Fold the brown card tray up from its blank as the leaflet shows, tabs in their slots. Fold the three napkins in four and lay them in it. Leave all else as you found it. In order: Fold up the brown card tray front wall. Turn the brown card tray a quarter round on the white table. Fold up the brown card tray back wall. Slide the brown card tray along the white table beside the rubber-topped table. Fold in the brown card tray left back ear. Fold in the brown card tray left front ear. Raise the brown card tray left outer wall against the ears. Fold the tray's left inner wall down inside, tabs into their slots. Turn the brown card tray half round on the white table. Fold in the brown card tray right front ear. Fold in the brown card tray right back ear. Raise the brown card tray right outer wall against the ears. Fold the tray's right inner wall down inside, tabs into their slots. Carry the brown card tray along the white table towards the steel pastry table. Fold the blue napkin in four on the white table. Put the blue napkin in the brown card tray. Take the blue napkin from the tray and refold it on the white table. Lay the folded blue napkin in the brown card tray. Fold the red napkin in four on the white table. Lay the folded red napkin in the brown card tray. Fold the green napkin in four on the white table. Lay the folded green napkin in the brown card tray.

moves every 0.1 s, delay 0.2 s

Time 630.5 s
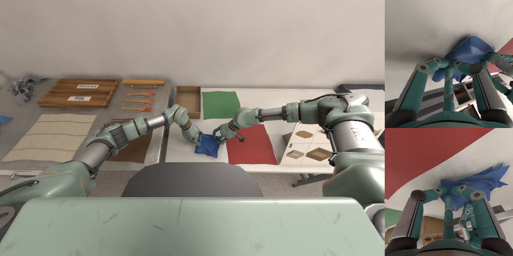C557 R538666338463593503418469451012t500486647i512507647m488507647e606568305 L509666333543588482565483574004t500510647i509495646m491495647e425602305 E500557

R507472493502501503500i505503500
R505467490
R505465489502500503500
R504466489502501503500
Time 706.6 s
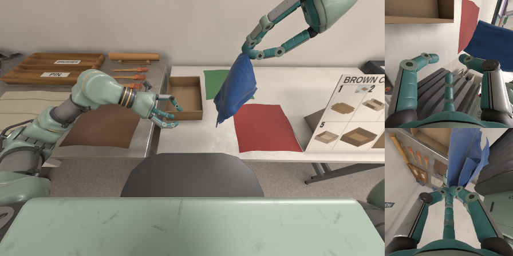C557 R532531321433572515488509401001t500493648i508505649m492505649e627514277 L484591322579561505551430549046t500531647i527485646m473484647e380582288 E500557

R501491499514484496500
R502492499514484496500
R502491499515484496500e497499504
R502492499514485496500e498499503
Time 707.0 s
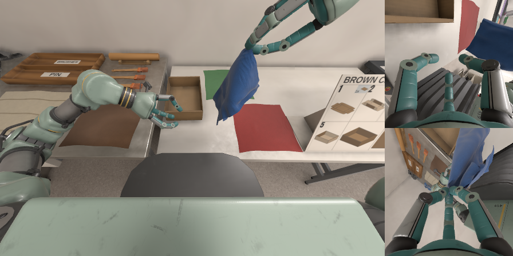C557 R533528321433573515506525403000t500493648i508504649m492505649e626514279 L484591322579561505551430549046t500531647i527485646m473484647e380582288 E500557

R501493499510489497500
hold
R500498499502498500500
hold
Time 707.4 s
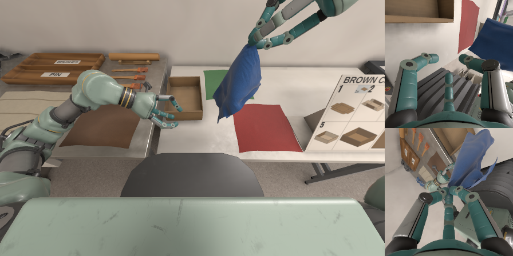C557 R533527321434574515522538410000t500493648i508504649m493505649e626514280 L484592322579561505551430549046t500531647i527485646m473484647e380583288 E500557

hold
hold
hold
hold
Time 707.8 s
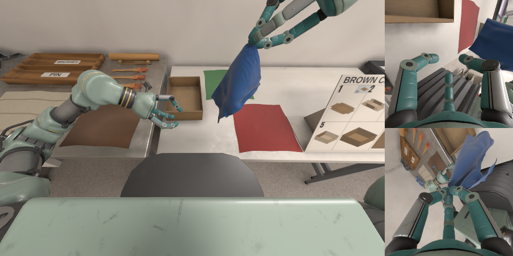C557 R533526321434574515523539411000t500494648i508504649m493505649e626514280 L484592322579561505551430549046t500531647i527485646m473484647e380582288 E500557

hold
hold
hold
hold
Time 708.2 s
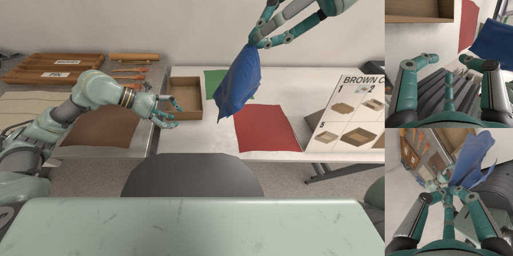C557 R533526321434574515523539411000t500494648i508504649m493505649e626514280 L484592322579561505551430549046t500531647i527485646m473484647e380582288 E500557

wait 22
R500499494 L506493504494501500500
R500499490 L512487508488503500500
R500499487 L518481512483504500500
R500499487 L519480512481505501500
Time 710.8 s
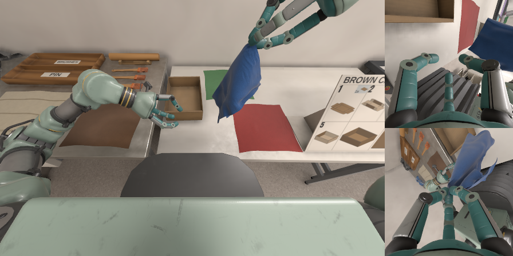C557 R533527321434574515523539411000t500494648i508504649m493505649e626514280 L484591323579561504552431551046t500531647i527485646m473484647e381582289 E500557

R500499486 L519479512481505501500
R499499485 L519479511481505501500
R500498485 L519480510481505500500
R500499486 L520483510481504501500
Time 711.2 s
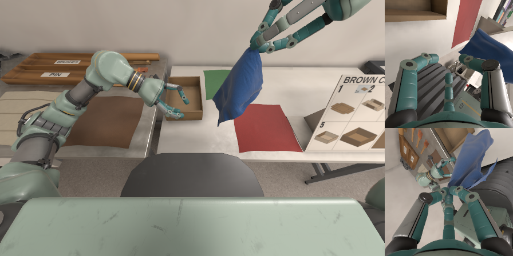C557 R533527317434574515523539411000t500494648i508504649m493505649e627514278 L490585326578561486555443561046t500531647i527485646m473484647e389579300 E500557

R500498486 L520486510483504503500
R499499486 L521490509485504505500
R499499486 L522493508486504507500
R499499487 L523496507486504508500
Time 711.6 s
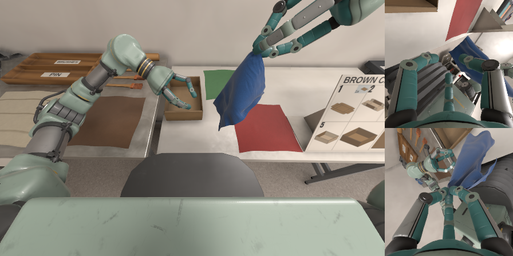C557 R533527312434574515523539411000t500494648i508504649m493505649e628514276 L497579330576558469560459569046t500531647i527485646m473484647e400575309 E500557

R499499490 L523497507486503508500
L523497507487503508500
L522497507487503508500
L522497507487504508500
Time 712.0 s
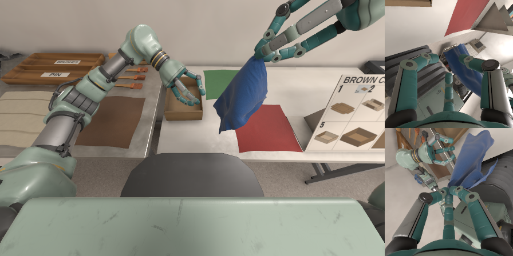C557 R533527309434574515523539411000t500494648i508504649m493505649e629514274 L504578332569558456566476571046t500531647i527485646m473484647e411570316 E500557

L522497507487504508500
L521498507487504508500
L515498504
hold
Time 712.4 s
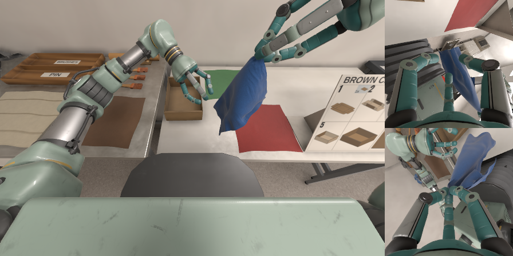C557 R533527309434574515523539411000t500494648i508504649m493505649e629514274 L512578334561557445570493571046t500531647i527485646m473484647e423565322 E500557

L501498499499500501500
hold
hold
hold
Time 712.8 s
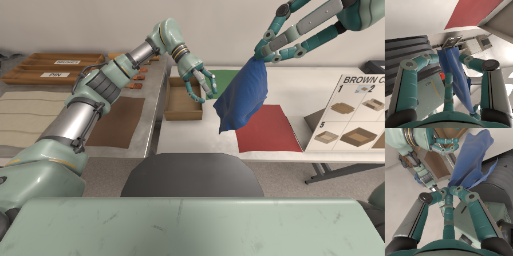C557 R533527309434574515523539411000t500494648i508504649m493505649e629514274 L515578335558556440572500570046t500531647i527485646m473484647e430562324 E500557

hold
hold
hold
hold
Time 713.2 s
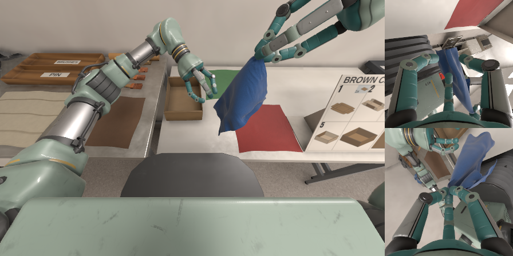C557 R533527309434574515523539411000t500494648i508504649m493505649e629514274 L515578335558556440572500570046t500531647i527485646m473484647e430561324 E500557

hold
hold
hold
hold
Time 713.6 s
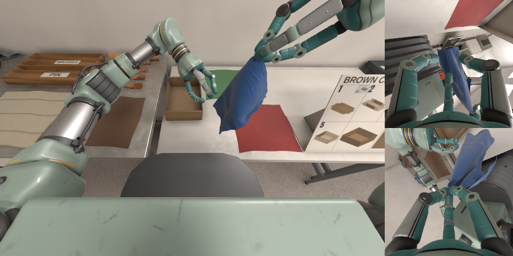C557 R533527309434574515523539411000t500494648i508504649m493505649e629514274 L515578335558556440572500570046t500531647i527485646m473484647e430561324 E500557

hold
hold
hold
hold
